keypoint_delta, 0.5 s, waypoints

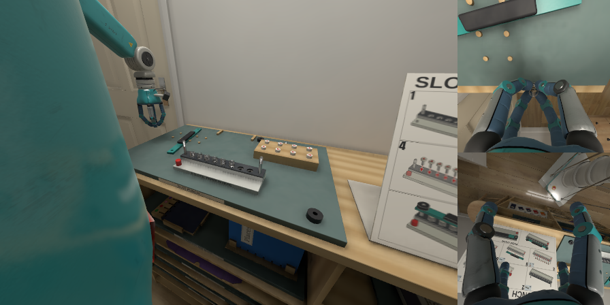R 348 -50 -52, 0 100 0, -57 0 82, 126, tips 0 -73 123, 72 0 123, 0 72 123, -72 0 123. L -289 179 580, 0 100 0, 34 0 -94, 10, tips 0 12 122, 12 0 123, 0 -12 123, -12 0 123. Base. Head 55 28. Camera 268, 0 47 88, 100 0 0

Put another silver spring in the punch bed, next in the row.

R500500500 L637496390513497502521500483t500496498i494500497m500506497r506500497 B500500500 E499500
